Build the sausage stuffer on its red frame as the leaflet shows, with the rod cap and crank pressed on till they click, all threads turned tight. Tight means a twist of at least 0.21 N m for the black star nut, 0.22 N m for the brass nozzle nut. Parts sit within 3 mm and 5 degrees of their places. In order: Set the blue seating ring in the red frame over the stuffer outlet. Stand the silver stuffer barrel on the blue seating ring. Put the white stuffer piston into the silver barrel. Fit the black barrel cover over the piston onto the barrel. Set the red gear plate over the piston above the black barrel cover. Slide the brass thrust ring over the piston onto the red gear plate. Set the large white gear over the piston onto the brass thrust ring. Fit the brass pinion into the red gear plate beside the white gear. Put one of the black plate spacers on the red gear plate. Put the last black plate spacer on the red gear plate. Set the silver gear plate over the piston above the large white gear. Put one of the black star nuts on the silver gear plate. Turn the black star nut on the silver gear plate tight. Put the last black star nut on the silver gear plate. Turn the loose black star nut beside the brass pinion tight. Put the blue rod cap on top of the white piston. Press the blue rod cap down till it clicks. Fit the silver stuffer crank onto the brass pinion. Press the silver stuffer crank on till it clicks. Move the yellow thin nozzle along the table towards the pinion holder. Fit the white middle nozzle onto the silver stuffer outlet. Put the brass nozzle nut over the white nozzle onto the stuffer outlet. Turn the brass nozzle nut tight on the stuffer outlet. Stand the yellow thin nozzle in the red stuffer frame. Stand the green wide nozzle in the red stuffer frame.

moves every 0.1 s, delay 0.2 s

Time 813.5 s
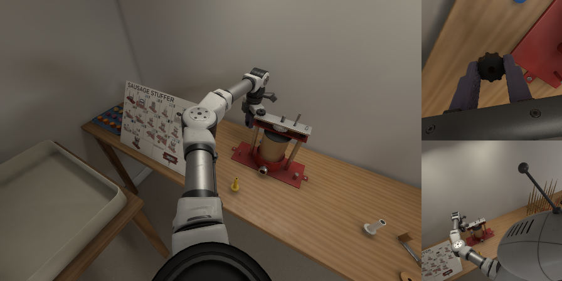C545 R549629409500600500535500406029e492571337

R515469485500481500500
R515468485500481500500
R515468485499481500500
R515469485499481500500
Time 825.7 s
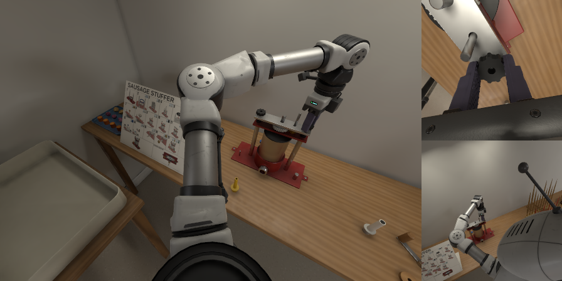C545 R582594359500600499588500548028e496546332

R500499500500557499500
R500499500500557499500
R500499501500557499500e501513504
R501499501500557499500
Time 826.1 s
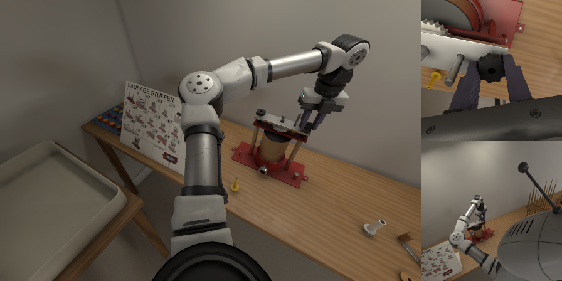C545 R582594359500600500598500479028e496550333

R501499501500556499500
R501498500499557499500
R501498500499557499500e501499500
R501498500499557499500
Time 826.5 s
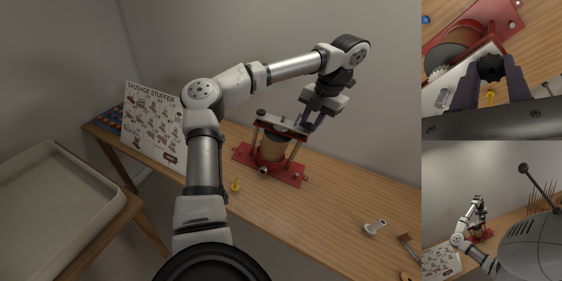C545 R582593359499600500542500409028e496555335

R501498500500557499500
R501498500499557499500e501504501
R501498500499557499500e499494498
R501498500500557499500
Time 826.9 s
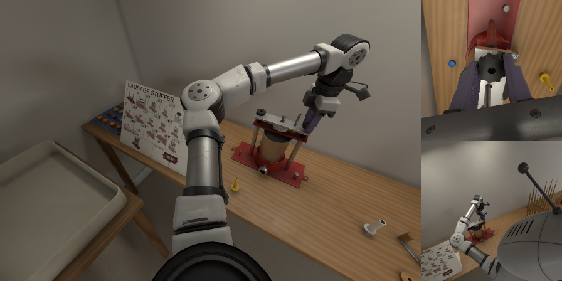C545 R582594359500600500472500404028e496555335

R501498500500557499500
R501498500500557499500
R501498500500557499500e500494499
R501498500500557499500
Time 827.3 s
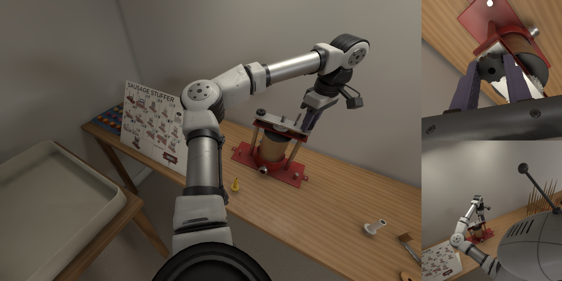C545 R582593359500600499407500464028e497556335

R500498500500556499500
R500498500500557499500
R500498500500557499500
R500498500500557499500
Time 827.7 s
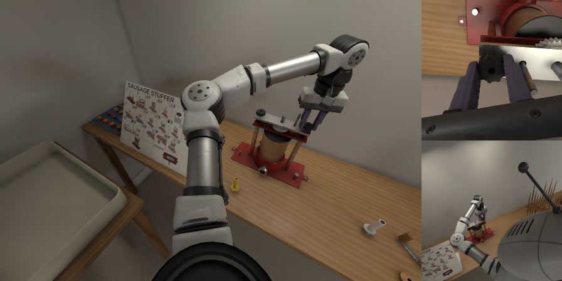C545 R582594359500600499406500534028e496556335

R500498500500544499500
R500498500500523499500
hold
hold
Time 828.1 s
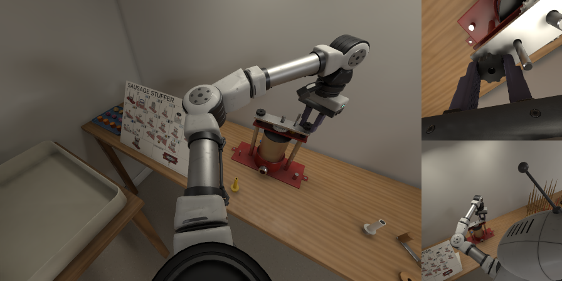C545 R582594359500600500451500587028e497559336

hold
R500498500500500500510
hold
hold
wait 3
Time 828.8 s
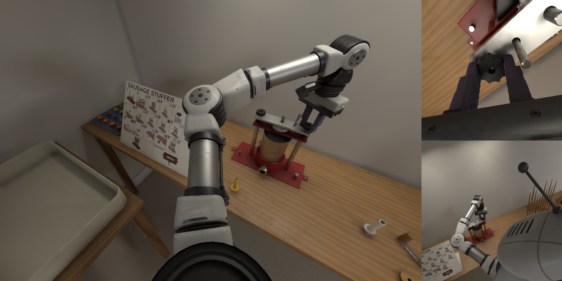C545 R582594359500600500451500587032e497559336

R500494500
R500481500
R500477499500488500500
R500487499499466500500
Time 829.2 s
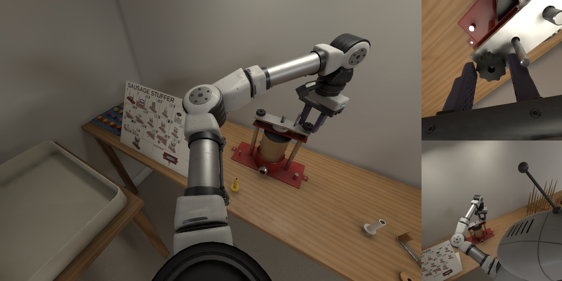C545 R582592359500600500451500587038e498557335

R500497500499450500500
R500501501500444500500
R500500500500443500500
R500500499500443500500
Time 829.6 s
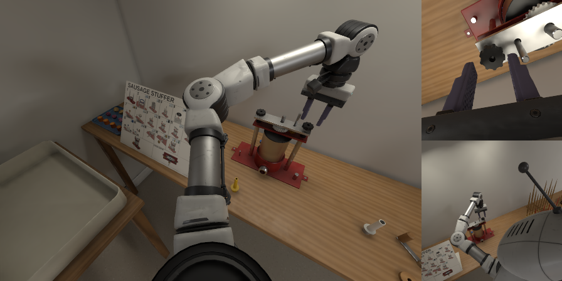C545 R582587359500600499415501552038e498552334

R500500500500443501500
R500500500500443501500
R500500500500443500500
R500500500500443500500
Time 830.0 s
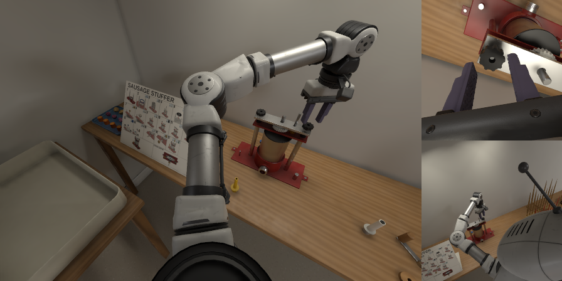C545 R582587359500600499401500483038e497549333

R500500500500444500500
R500500500500444500500
R500500500500443500500e499485493
R500500500500443500500e500493497
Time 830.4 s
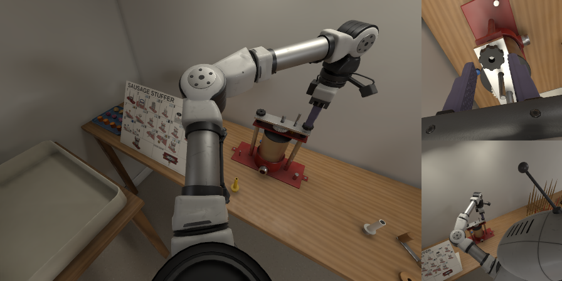C545 R582587359500600499445499417038e497545332

R500500500500443500500e500500500
R500500500500443500500
R500500500500443500500e500501500
R500499499500444500500
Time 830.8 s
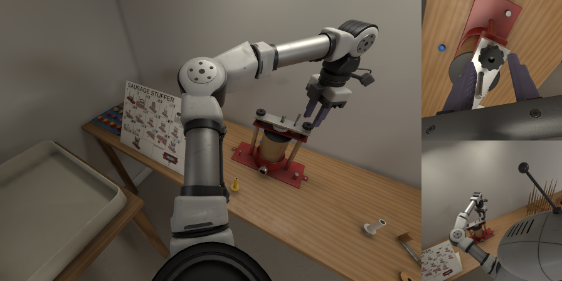C545 R582587359500600499533499406038e497541330

R500500500499444500500e501504502
R500500500500443501500e501502501
R501500500500443501500
R500500500500443501500e500500500
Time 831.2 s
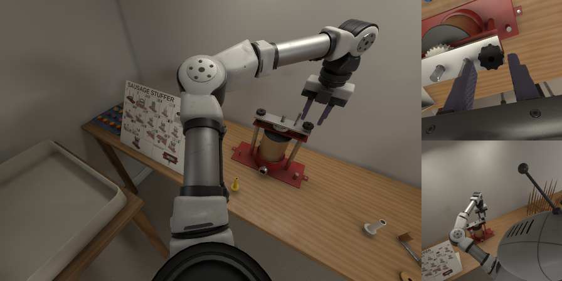C545 R582586359500600499591499459038e497542330

R500500500500443500500
R500501500500443500500e500501501
R500500500500443501500e500502501
R500500500500444500500
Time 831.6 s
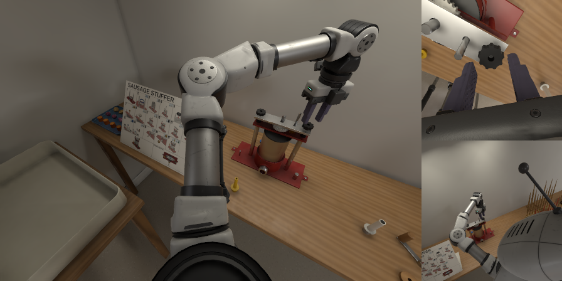C545 R582587359500600499592500539038e497541330

R500500500500444500500
R500500500500443501500
R500507499500455501500
R500520500500477500500
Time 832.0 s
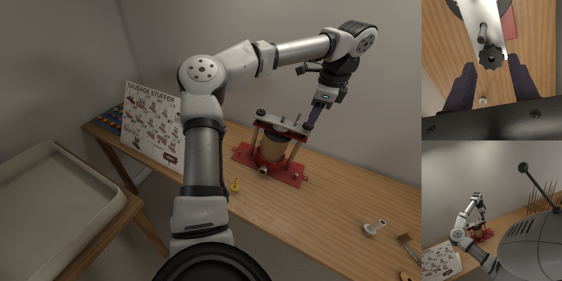C545 R582587359500600499535500594038e497538329

R499523500
R500514500
hold
hold
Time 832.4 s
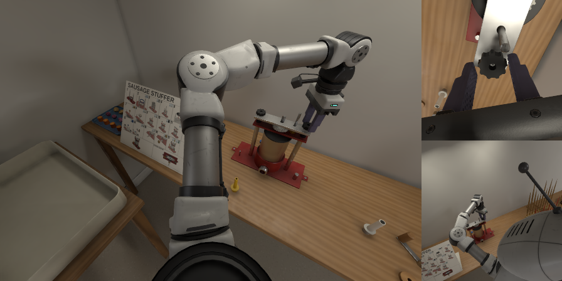C545 R582593359500600499504501600038e496539329

R500499500500500500461
hold
hold
R500500500
hold
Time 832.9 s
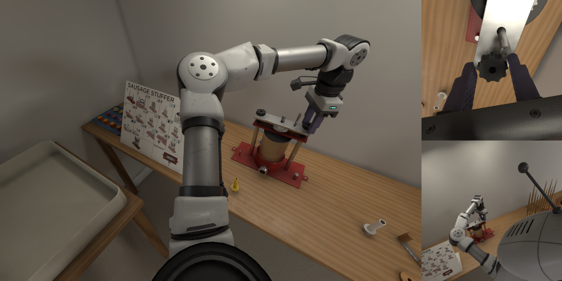C545 R582593359500600499504501600038e496539329

hold
R500500499500512500500
R500500499500534500500e499512505
R500500499500551500500
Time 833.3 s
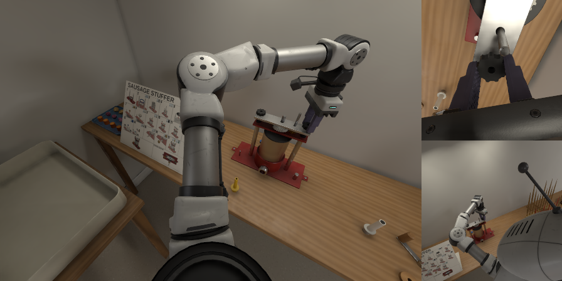C545 R582593359500600500506500600029e496539329

R500500500500557500500
R500500500500557499500
R500500500500557499500
R500500500500557500500
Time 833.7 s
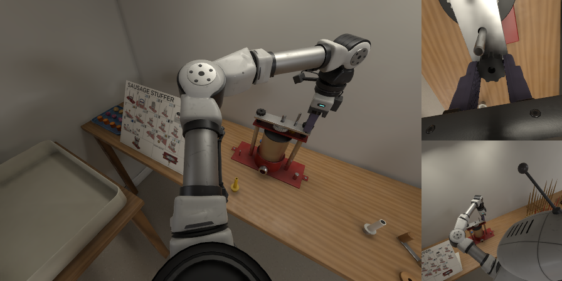C545 R582593359500600500562500579029e496544331

R500500500500557499500
R500500501500556499500
R500500501500556499500
R501499501500557499500
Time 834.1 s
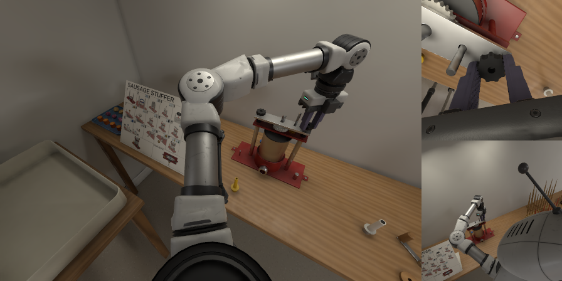C545 R582593359500600499600500499029e496550333

R501499501500557499500
R501499501500557499500
R501499501500557499500
R501499500499557499500e499501500
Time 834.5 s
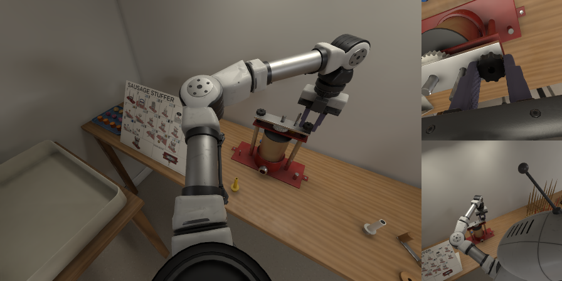C545 R582593359499600500568500426029e496553334

R501499500499557499500
R501499500499557499500
R501499500499557499500
R501499500499557499500e500495499
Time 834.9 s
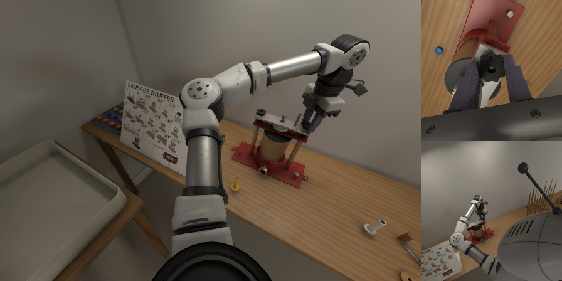C545 R582594359500600500492500400029e496555335

R501499500499557499500
R501499499500557500500
R501499499500557500500
R501499499500557499500e501495499
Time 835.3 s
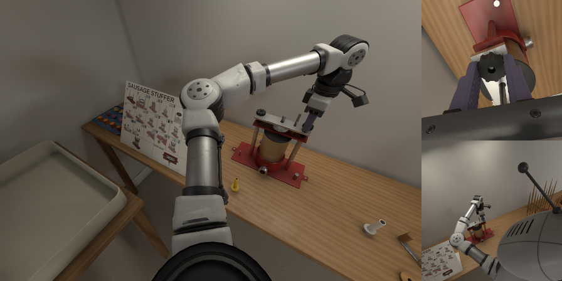C545 R582594360500600499422500437029e496555335

R501499499500557499500
R500499499500557499500
R500499499500557499500
R500499499500557499500
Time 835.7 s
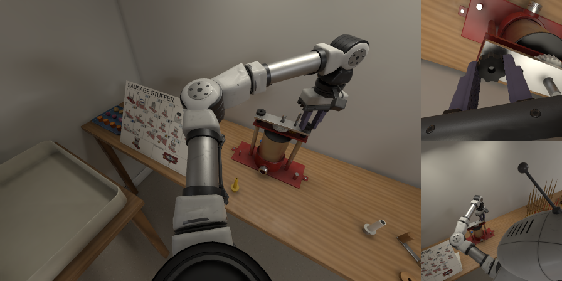C545 R582594360500600500401500514029e497555335

R500499499500557499500
R500499499500544499500
R500499499499523500500
hold
